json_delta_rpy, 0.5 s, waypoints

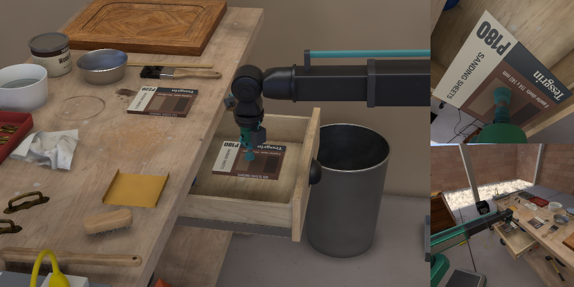R 611 -493 120, 0 0 -100, -99 -16 0, 0. Camera 1382 674 1032, -43 -73 -53, -85 53 -5

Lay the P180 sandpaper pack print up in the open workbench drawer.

{"arm": {"position": {"x": -0.5, "y": 6.0, "z": -56.3}}}
